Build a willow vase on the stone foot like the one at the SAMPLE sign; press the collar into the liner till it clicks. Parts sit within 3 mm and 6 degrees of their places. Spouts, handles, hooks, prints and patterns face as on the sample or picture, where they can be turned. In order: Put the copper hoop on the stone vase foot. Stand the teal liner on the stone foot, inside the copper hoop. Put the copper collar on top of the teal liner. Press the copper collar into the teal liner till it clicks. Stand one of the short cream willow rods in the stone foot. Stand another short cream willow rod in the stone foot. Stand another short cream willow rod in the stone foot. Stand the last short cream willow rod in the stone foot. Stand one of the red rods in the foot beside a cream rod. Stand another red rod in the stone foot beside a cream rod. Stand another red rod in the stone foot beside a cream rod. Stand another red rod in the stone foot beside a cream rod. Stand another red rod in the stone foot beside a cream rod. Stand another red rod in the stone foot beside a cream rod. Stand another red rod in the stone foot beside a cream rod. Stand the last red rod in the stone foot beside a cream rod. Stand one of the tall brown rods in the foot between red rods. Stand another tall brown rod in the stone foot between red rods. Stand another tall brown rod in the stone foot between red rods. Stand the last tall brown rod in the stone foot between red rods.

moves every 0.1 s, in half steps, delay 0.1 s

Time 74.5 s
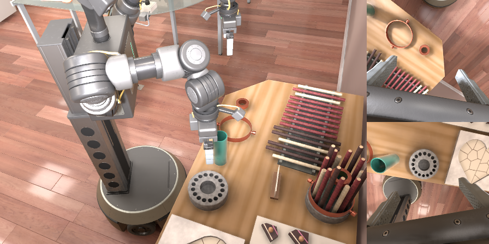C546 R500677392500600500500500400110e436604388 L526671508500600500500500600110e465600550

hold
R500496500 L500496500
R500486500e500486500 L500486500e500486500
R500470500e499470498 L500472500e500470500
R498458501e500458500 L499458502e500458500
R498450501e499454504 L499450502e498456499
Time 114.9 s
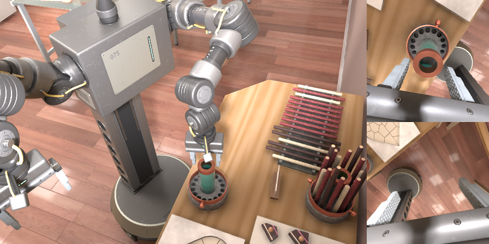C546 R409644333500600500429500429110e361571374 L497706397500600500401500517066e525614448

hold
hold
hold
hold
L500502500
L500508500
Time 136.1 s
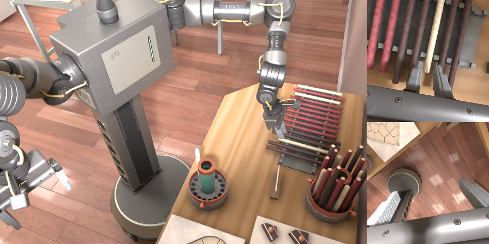C546 R409644333500600500429500429110e361571374 L575741450533593483455500411020e571641508

hold
hold
hold
hold
L500514500
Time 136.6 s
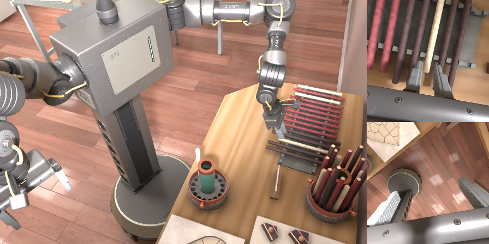C546 R409644333500600500429500429110e361571374 L575741450533593483455500411020e571641508

L499528498
L500534500
L500530500
L500522500
L500514500
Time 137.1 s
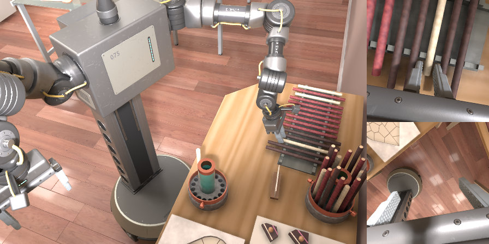C546 R409644333500600500429500429110e361571374 L575748450533593483455500411020e571646507

L500508500
L498504501
hold
L500500500
L500500500500500500479
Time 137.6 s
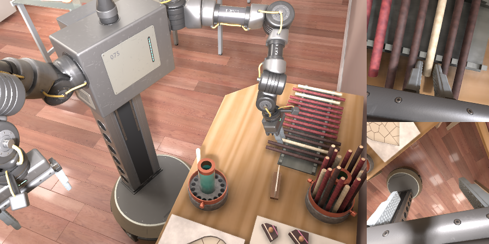C546 R409644333500600500429500429110e361571374 L575750450533593483455500411020e571647507

hold
hold
hold
hold
hold
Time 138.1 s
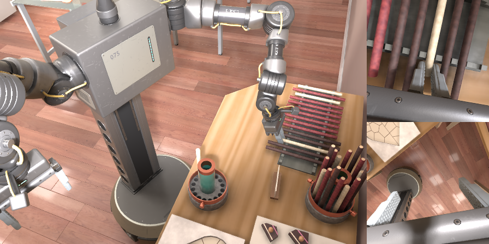C546 R409644333500600500429500429110e361571374 L575750450533593483455500411012e571647507

hold
hold
hold
hold
L500482500
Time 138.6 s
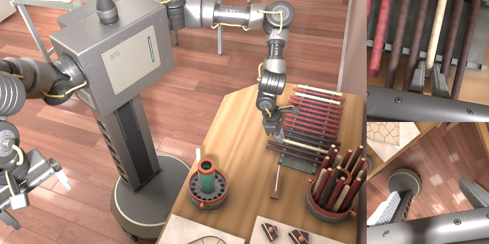C546 R409644333500600500429500429110e361571374 L575750450533593483455500411012e571647507

L500466500
L492460494501498502500
L484462486502498508500
L465452470502496516500
L447440454504494524500e490456461
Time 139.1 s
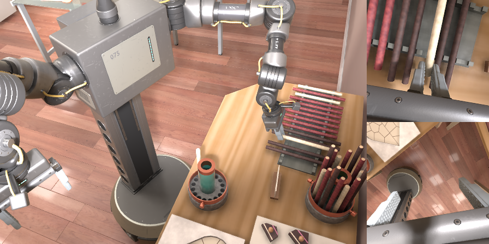C546 R409644333500600500429500429110e361571374 L572741448530594484456499410012e571642507

L434436447505492528500e487454450
L429434444508492531500e481456445
L427434441507490533500
L427436443507490533500
L427434443507492533500
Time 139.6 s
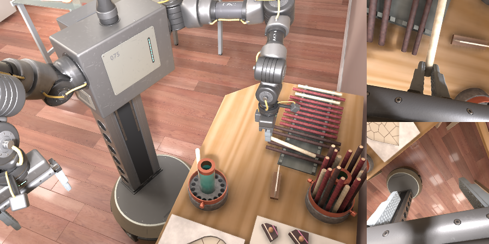C546 R409644332500600500429500429110e361571375 L554724433505599491465493407012e567632494

L423438444507492535500
L422440440506490538500
L424442437506490538500
L424446437505490536500
L425450435507490535500e466496441
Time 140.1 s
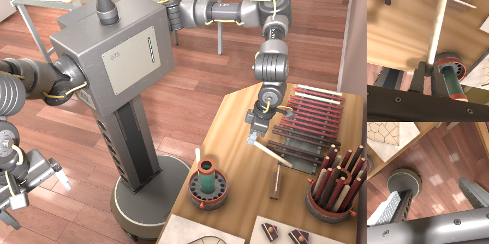C546 R409644333500600500429500429110e361571375 L534707417472596496476489404012e561627481

L425454433507490535500e464496441
L426458431505490536500
L426462431505490536500
L428466432507490535500
L429470434507490535500
